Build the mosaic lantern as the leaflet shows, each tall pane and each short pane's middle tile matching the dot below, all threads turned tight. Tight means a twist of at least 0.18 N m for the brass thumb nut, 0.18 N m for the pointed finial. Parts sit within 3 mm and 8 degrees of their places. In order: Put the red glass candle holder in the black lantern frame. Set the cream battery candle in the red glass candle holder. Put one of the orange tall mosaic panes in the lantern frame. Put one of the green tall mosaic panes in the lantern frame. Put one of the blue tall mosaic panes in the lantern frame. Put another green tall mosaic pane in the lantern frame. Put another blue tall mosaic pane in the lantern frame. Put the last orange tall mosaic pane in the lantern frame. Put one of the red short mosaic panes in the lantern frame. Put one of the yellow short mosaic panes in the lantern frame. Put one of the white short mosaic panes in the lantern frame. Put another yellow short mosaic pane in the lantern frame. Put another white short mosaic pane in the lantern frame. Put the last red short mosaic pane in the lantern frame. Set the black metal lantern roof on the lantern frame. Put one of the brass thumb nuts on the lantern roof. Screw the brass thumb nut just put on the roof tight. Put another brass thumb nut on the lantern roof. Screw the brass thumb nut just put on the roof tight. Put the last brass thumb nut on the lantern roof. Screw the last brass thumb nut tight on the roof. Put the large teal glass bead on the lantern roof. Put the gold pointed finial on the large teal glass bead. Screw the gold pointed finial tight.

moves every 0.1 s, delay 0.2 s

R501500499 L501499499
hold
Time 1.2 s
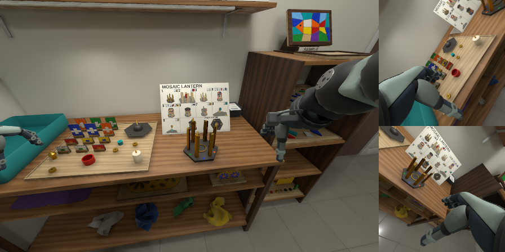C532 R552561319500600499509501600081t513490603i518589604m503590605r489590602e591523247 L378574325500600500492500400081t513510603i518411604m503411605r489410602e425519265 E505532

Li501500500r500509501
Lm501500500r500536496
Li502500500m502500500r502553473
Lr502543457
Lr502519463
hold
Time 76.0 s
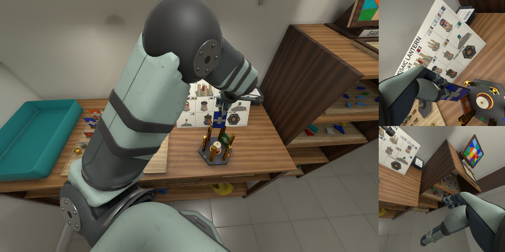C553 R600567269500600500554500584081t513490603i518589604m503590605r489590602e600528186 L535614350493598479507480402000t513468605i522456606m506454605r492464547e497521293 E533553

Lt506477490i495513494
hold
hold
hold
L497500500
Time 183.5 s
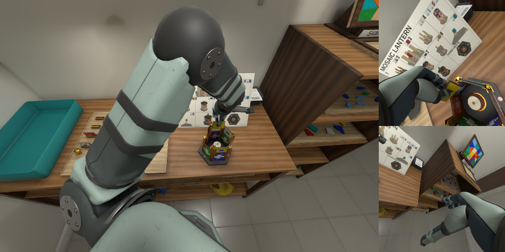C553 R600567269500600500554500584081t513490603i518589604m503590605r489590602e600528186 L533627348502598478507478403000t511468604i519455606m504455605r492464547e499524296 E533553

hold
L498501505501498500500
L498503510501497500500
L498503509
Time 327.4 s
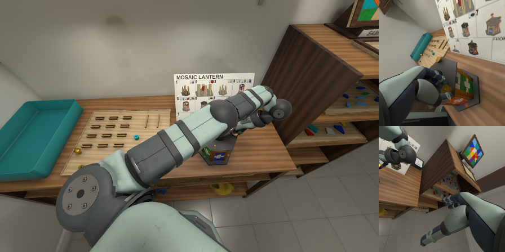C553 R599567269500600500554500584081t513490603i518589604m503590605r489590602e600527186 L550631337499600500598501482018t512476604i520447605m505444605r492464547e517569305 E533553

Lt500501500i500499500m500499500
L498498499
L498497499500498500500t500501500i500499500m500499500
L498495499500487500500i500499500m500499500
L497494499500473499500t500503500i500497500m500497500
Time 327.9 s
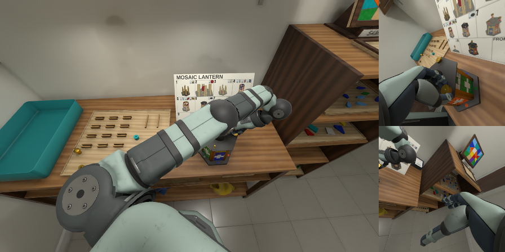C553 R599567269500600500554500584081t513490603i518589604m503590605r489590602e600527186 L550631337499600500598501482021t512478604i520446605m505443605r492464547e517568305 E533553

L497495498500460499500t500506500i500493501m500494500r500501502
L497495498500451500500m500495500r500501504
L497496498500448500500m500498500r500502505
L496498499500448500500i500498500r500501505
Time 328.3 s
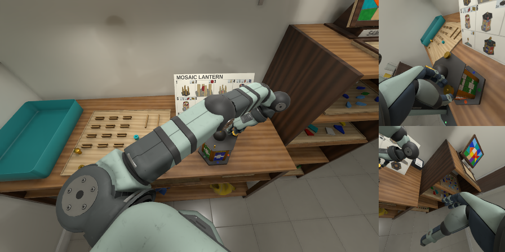C553 R599567269500600500554500584081t513490603i518589604m503590605r489590602e600528186 L550629337500600499595500530029t512481604i520440605m505438605r492465548e513567310 E533553

L497498499500447500500r500500504
L497499498500447500500
L497499498500447500500
L498499499500447499500r500500501
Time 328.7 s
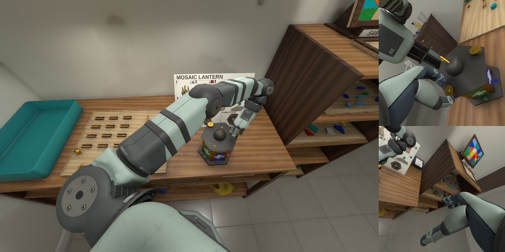C553 R599567269500600500554500584081t513490603i518589604m503590605r489590602e600528185 L550628336500600499544501590034t512484604i520438605m505437605r492466554e503561318 E533553

L499499499501448499500
L499499499500448500500
L500499499500447500500
L500499499500448500500
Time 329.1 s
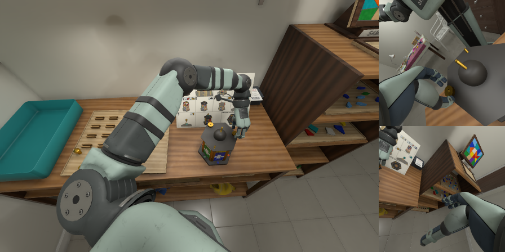C553 R600567269500600500554500584081t513490603i518589604m503590605r489590602e600528185 L550628336500600500464500593034t512484604i520437605m505437605r492466555e485549325 E533553

L500499499500448499500
L500499499501448499500
L500499500501447500500e481490499
L500500500500447500500
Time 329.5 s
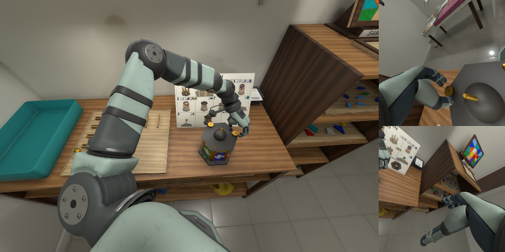C553 R600567269500600500554500584081t513490603i518589604m503590605r489590602e600528185 L550628336500600500408500538034t512484604i520437605m505437605r492466556e469542327 E533553

L500500500501447500500
L501500500501447500500
L502500500501447500500
L501502500501449500500
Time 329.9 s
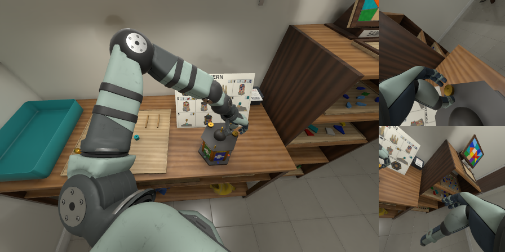C553 R600567269500600500554500584081t513490603i518589604m503590605r489590602e601528185 L550629336500600500409500459034t512484604i520437605m505437605r492466556e473537323 E533553

L501503501501456500500e547504480
L500504501501465500500
L499504500500481500500
L499501499500494500500
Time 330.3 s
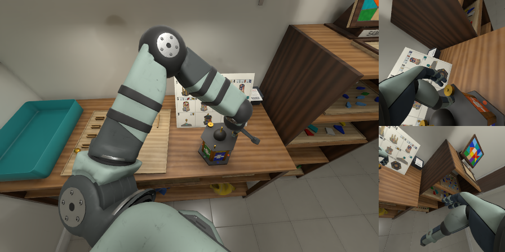C553 R600567269500600500554500584081t513490603i518589604m503590605r489590602e600528186 L550630337500600501457500410034t512484604i520437605m505437605r492466556e491537315 E533553

hold
hold
hold
hold
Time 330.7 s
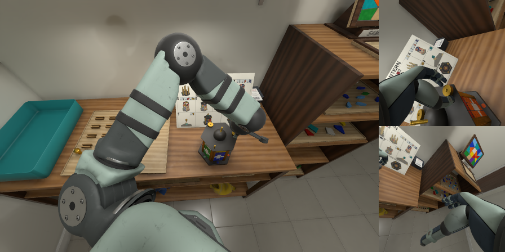C553 R599567269500600500554500584081t513490603i518589604m503590605r489590602e600528186 L551630336499600501468500405034t512484604i520437605m505437605r492466556e493537314 E533553

L499500500
hold
L498500500
hold
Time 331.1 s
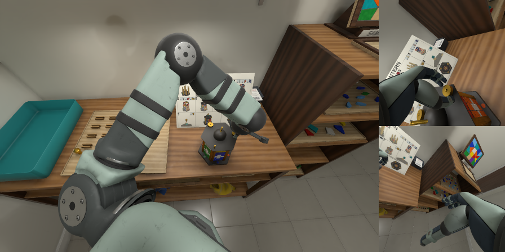C553 R600567269500600500554500584081t513490603i518589604m503590605r489590602e600528186 L551630336499600501468500405034t512484604i520437605m505437605r492466556e493537314 E533553

L499500500
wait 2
L498500499t501499500i500502500m500502500
L497501499t501495500i500505500m500505500
L497501500t500492500i500505500m500505500
L498501500500501499500t500496500i500506500m500505500
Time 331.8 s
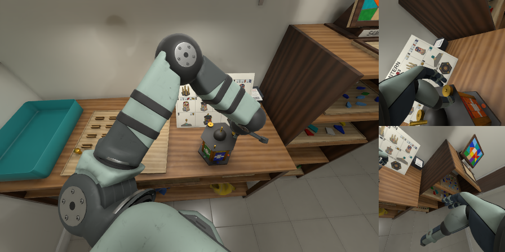C553 R600567269500600500554500584081t513490603i518589604m503590605r489590602e600528186 L551631336499600501467500405032t512483604i520439605m505439605r492466556e493537314 E533553

L499501500500502499500t500497500i500506500m500505500
L499500500500502500500t500499500i500501500m500501500
L498499500500502500500t501494499i500502499m500502499r500500499
L498499499500505500500t501489497i499503498m500504498r500500497
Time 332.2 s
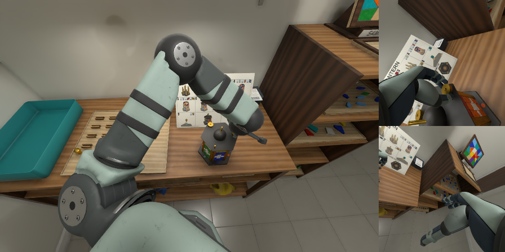C553 R600567269500600500554500584081t513490603i518589604m503590605r489590602e600528186 L551632337500600501466501406021t513479604i520446606m505445606r492466556e493538315 E533553

L499500499500515500500t501488497i499504499
L499499500500527500500t500488497i499506499m500506498r500500498
L498499500499540500500r500500498
L497500499499548500500t500487497i499507498m500507498r500500498
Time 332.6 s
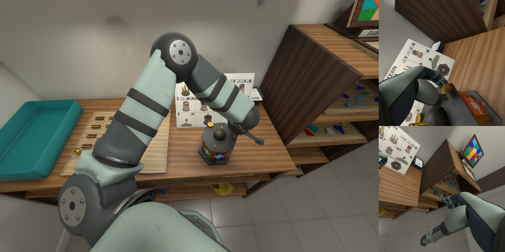C553 R600567269500600500554500584081t513490603i518589604m503590605r489590602e600528186 L550632336499600501450500413019t513476604i519446605m505445605r492466553e486537318 E533553

L497500499500551499500t500486496m500507497r500500498
L498500499500552499500t500485495i499508497m500508497r500500498e469516517
L498499499499553499500r500500498
L498499499499553500500r500500498
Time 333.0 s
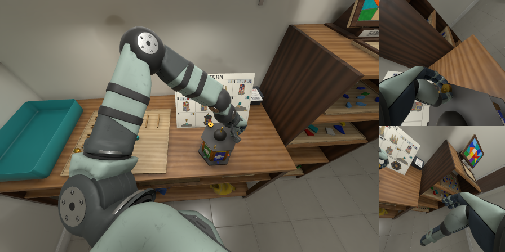C553 R600567269500600500554500584081t513490603i518589604m503590605r489590602e601528185 L550631336500600501405500468018t513476604i520446605m505445605r492466551e469540326 E533553

L498499499500553500500r500499498
L498499499500553500500
L498499499500551500500
L498499499499552500500
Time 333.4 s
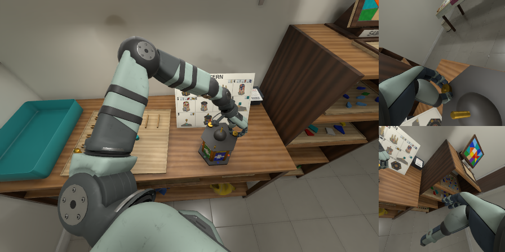C553 R600567269500600500554500584081t513490603i518589604m503590605r489590602e600528185 L550631336500600500411500546018t513476604i520446605m505445605r492465548e474546327 E533553

L497499499499552500500i499507498r499499499
L497499499500552500500
L497499499500551500500
L497499499500551500500
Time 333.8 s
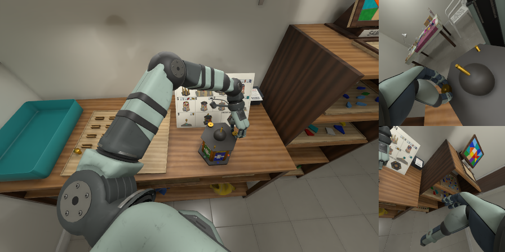C553 R599567269500600500554500584081t513490603i518589604m503590605r489590602e600528185 L550632336501600500472501596018t513476604i520446605m505445605r491464547e492555324 E533553

L497499499500551501500
L498499498500551501500e531526478
L498499499500551500500
L498499499500551500500
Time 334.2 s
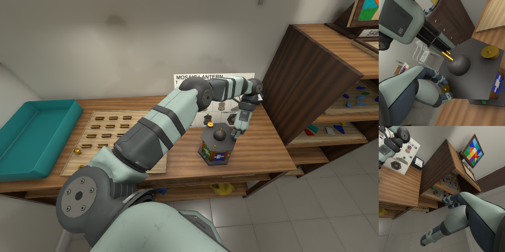C553 R599567269500600500554500584081t513490603i518589604m503590605r489590602e600528185 L549632336500600499549500587018t513476604i520447605m505445605r491464547e507566315 E533553

L498499499501551500500
L498500500501551500500
L498500500500543500500
L498499500500533500500
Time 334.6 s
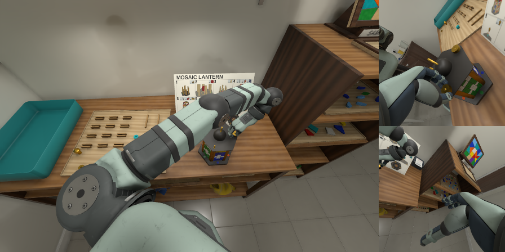C553 R599567269500600500554500584081t513490603i518589604m503590605r489590602e600528185 L550632337500600500597500526018t513476604i520447605m505445605r491464547e515568307 E533553

L498500500500517500500
L498500500500505500500
hold
hold
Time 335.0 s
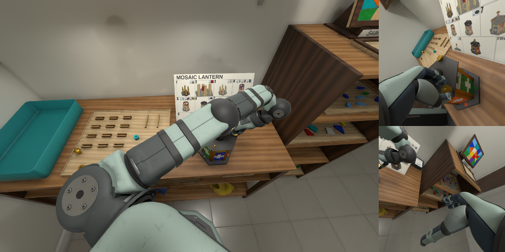C553 R599567269500600500554500584081t513490603i518589604m503590605r489590602e600527186 L550632337499600500599500486018t513476604i520447605m505445605r491464547e517568304 E533553

hold
L497499500t500492498i500503499m500504498
L497498500t500501500i500501500m500501500
L498497500i500499500m500499500
L498496500500498500500
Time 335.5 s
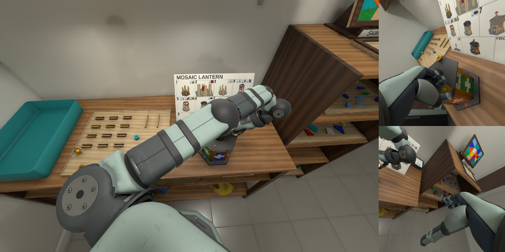C553 R599567269500600500554500584081t513490603i518589604m503590605r489590602e600527186 L550632337499600500599501486018t513477604i520447605m505445605r491464547e517567304 E533553

L498496499500487500500t500500499i500498500m500499500
L498496498500473500500t500501500i500498500m500499500
L497495498500460500500t500504500i500495500m500495500
L496495498500451499500t500505501i500494501m500494500r500501504
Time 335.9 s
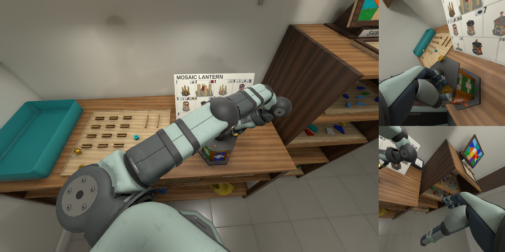C553 R599567269500600500554500584081t513490603i518589604m503590605r489590602e600528186 L550630337499600500600501500021t513478604i520445605m506444605r491464547e516566306 E533553

L496496499500448499500i500494501r501502505
L497498499500447500500r501502506
L497499498500447500500t500501500i500498500r500501504
L498499498500447500500r500500503
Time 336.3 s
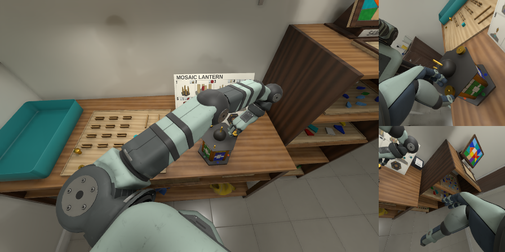C553 R599567269500600500554500584081t513490603i518589604m503590605r489590602e600528186 L549629337500600499573500568032t512483605i520439606m506438605r491466551e508565314 E533553

L498499499500447500500r500500502
L498499499500447500500
L499499499500447499500r500500501
L499499499500448499500
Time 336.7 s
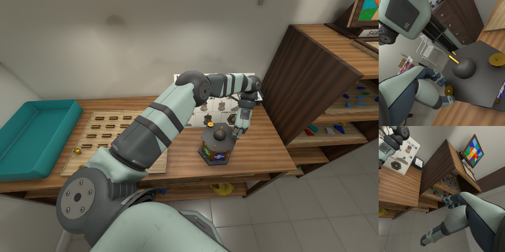C553 R599567269500600500554500584081t513490603i518589604m503590605r489590602e600528185 L549629336500600500500500600033t512483604i520437606m506437605r492466555e493554323 E533553

L499499499500448500500
L500499499500447500500
L500499499501447500500e464490505
L500499499501447500500
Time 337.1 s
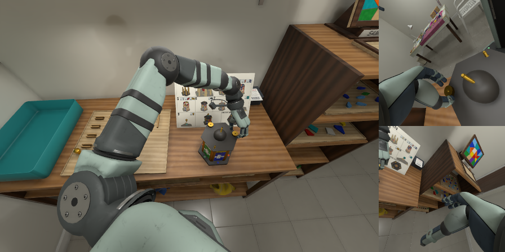C553 R600567269500600500554500584081t513490603i518589604m503590605r489590602e600528185 L550629336500600500427500568033t512483604i520437606m506437605r492466555e474545327 E533553

L500500500501448499500
L500500500501447499500
L501499500500447500500
L501499500500447500500
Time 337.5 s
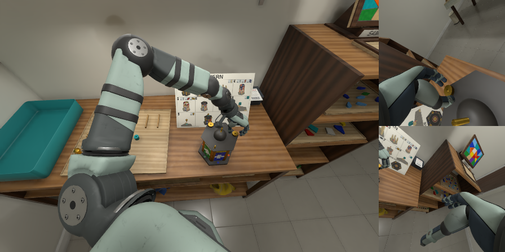C553 R600567269500600500554500584081t513490603i518589604m503590605r489590602e601528185 L550629336500600500400500493033t512483604i520437606m506437605r492466555e467541326 E533553

L501499501501448500500
L501499501501448500500e552496477
L501499501501448500500
L500500501501447501500
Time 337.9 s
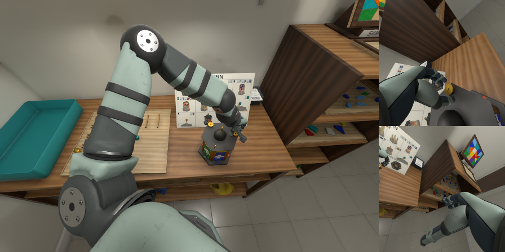C553 R600567269500600500554500584081t513490603i518589604m503590605r489590602e600528186 L550629337500600500436500423033t512483604i520437606m506437605r492466555e484536319 E533553

L499502500500446501500e555513466
L499504499500447500500e551516463
L499504499501454500500e542519467
L499504499500464500500e531521475
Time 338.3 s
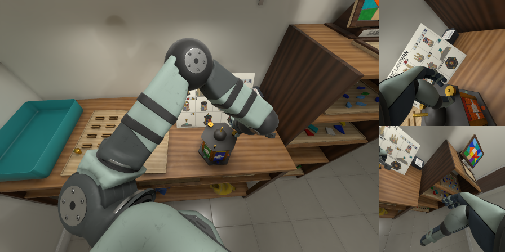C553 R600567269500600500554500584081t513490603i518589604m503590605r489590602e600527186 L550629337499600500511500401033t512483604i520437606m506437605r492466555e506540305 E533553

L499503500500479500500e518515485
L498501500500494500500
hold
hold
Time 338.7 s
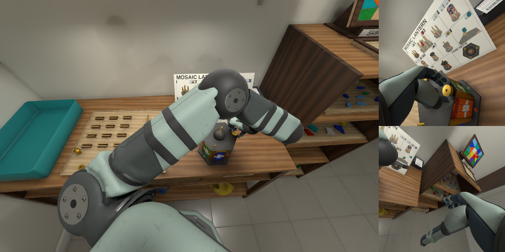C553 R599567269500600500554500584081t513490603i518589604m503590605r489590602e600527186 L550631337499600500552501415033t512483604i520437606m506437605r492466555e514546299 E533553

hold
L500499499
hold
hold
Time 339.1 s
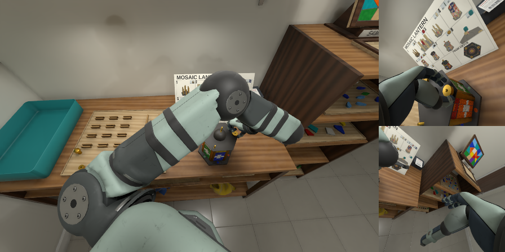C553 R599567269500600500554500584081t513490603i518589604m503590605r489590602e600528186 L550631337499600500552500415033t512483604i520437606m506437605r492466555e514546298 E533553

hold
hold
L498499500
hold
L498499500
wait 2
L498500498t500498500i500502500m500502500
L498501498t500495500i500506500m500505500
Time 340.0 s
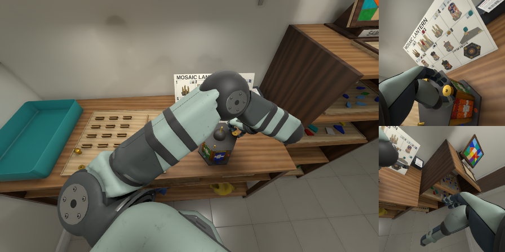C553 R599567269500600500554500584081t513490603i518589604m503590605r489590602e600528186 L550631337499600500552500415033t512483604i520437606m506437605r492466555e514546298 E533553

L498501498500501500500i500506500m500505500
L499501499500502500500t500495500i500506500m500505500
L499500500500502500500t500496500i500506500m500505500
L498500500500502500500t501500500i500502500m500503500
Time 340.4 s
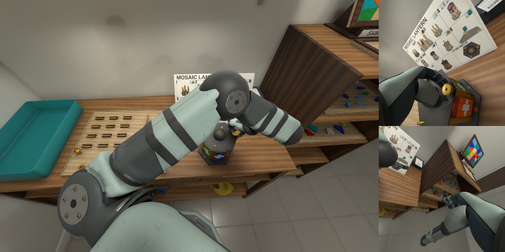C553 R599567269500600500554500584081t513490603i518589604m503590605r489590602e600528186 L550631337499600500551500414023t512479605i520444606m506443605r492466555e514546299 E533553

L498500500500503499500t501494499i499503499m500502499r500500499
L498500500500505499500t501487497i499506498m499504498r500500497
L499499499500515500500t501482494i499508497m499506497
L499499499500527500500t501483495r500500498
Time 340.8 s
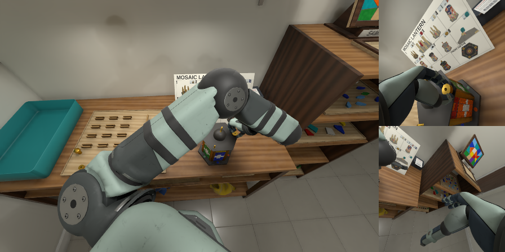C553 R599567269500600500554500584081t513490603i518589604m503590605r489590602e600527186 L550632337500600500546500411020t513478605i520446606m505446605r492466554e513545300 E533553

L499499500500539500500t501488497i499508498m500505499r500500498
L499499500500548500500t501489497r500500498
L499499499500552499500r500500498
L499500498499553499500r500500498
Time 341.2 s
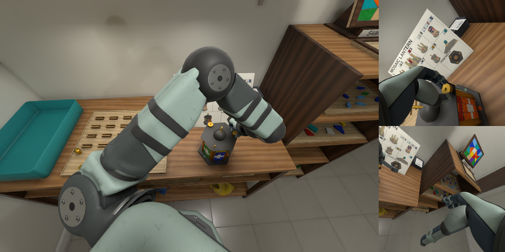C553 R599567269500600500554500584081t513490603i518589604m503590605r489590602e600528186 L550632337499600500492500400018t513477604i520446605m505446605r492466551e503535305 E533553

L499500498499552500500
L498500497500552500500r500499498
L498500497500552500500t501487496m500506497e457510528
L498500497499553500500t501485496i499510497r500499498
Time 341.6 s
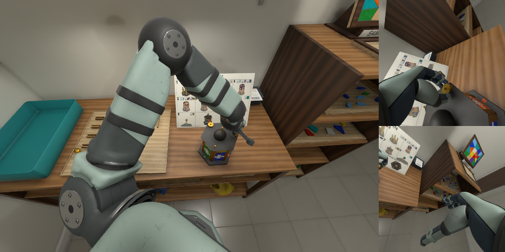C553 R600567269500600500554500584081t513490603i518589604m503590605r489590602e600528185 L550632336500600501423500437018t513476604i520445606m505446605r492466549e483531315 E533553

L498499497499554499500t501484495i499511497m500508497
L498499497499553500500r500499499
L498499497499553500500t502484495
L498499497499554500500
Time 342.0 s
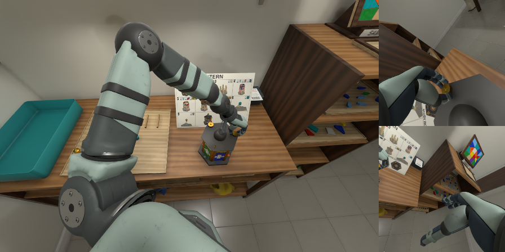C553 R600567269500600500554500584081t513490603i518589604m503590605r489590602e600528185 L550631336501600501401500511018t511476604i521446606m505445605r492465547e473537323 E533553

L498499497500553500500
L497499497500552501500
L497499498500553501500t504484495
L497500498500553501500
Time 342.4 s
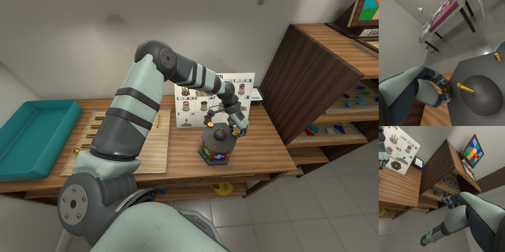C553 R599567269500600500554500584081t513490603i518589604m503590605r489590602e600527185 L550631336501600500439501579018t510476604i521447606m505446605r492464547e483547324 E533553

L496499498500553501500
L496499497500551501500
L496499498500544501500
L496499498500534502500
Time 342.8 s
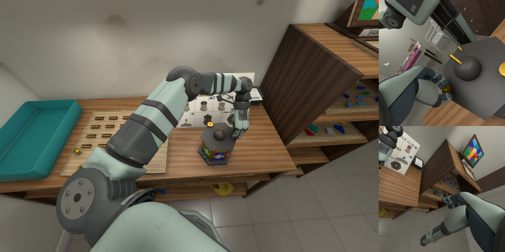C553 R599567269500600500554500584081t513490603i518589604m503590605r489590602e599527185 L549631336502600499515500599018t512477604i521447606m505447605r492464547e497561321 E533553

L496499498500519502500e514512491
Li498508497m501505498e506503496
hold
hold
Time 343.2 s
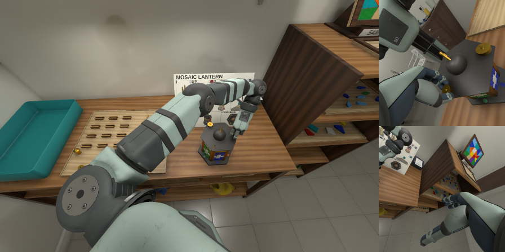C553 R599567269500600500554500584081t513490603i518589604m503590605r489590602e599527185 L549631336501600499545501589017t514478605i521448605m504448605r492464547e503567318 E533553

Lt500486496i499505498m500504498
L497497498t500495499i500502499m500501499
Lt500501500i500500501m499500500
L497496498501498500500i500499500m500499500
L497495498501488500500
L498495498500476500500t501500500i500498500m501499500
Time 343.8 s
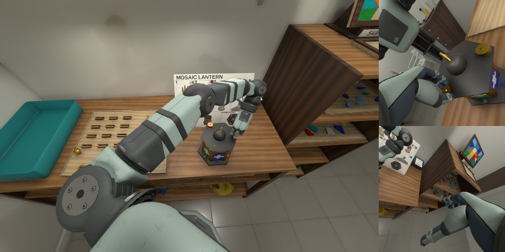C553 R599567269500600500554500584081t513490603i518589604m503590605r489590602e600528185 L549631336500600499545501589021t513480605i521447606m504446605r492464547e504566318 E533553

L499495499500466500500t501502500i500496500m500497500
L499495499500458500500t500506500i500491500m500493500r500501502
L499496499500455500500t499504500m500493500r500502505
L499498499500455500500r500502505
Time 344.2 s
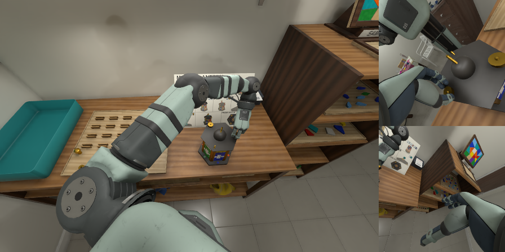C553 R599567269500600500554500584081t513490603i518589604m503590605r489590602e600528185 L549629336501600500505500600025t514481605i520444605m505444605r492464547e495556323 E533553

L499500499500455500500t499500500r500501505
L499501499500456500500r500500504
L500503499500464499500
L500504499500472499500
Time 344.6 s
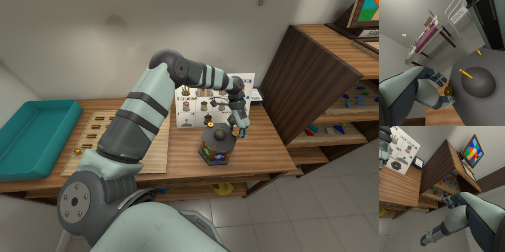C553 R600567269500600500554500584081t513490603i518589604m503590605r489590602e600528185 L549629336500600500439500580034t513485605i520438605m505438605r492466553e482545325 E533553

L499503500500484500500
hold
hold
hold
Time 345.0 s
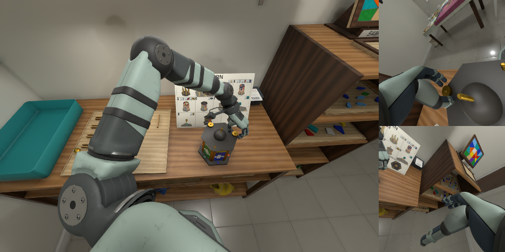C553 R600567269500600500554500584081t513490603i518589604m503590605r489590602e601528186 L550631336500600500416500554034t513484605i520438605m505438605r492466555e478542325 E533553

L499499499
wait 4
L500499499
hold
L500500499
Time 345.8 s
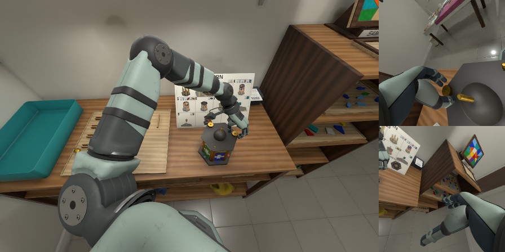C553 R600567269500600500554500584081t513490603i518589604m503590605r489590602e600528185 L550631336500600500416500554034t513484605i520438605m505438605r492466555e478542324 E533553

L499500499
hold
hold
L500501501501488499500t500496500i499503500m501503500
L500503502502477499500t500494500i499505500m501505500
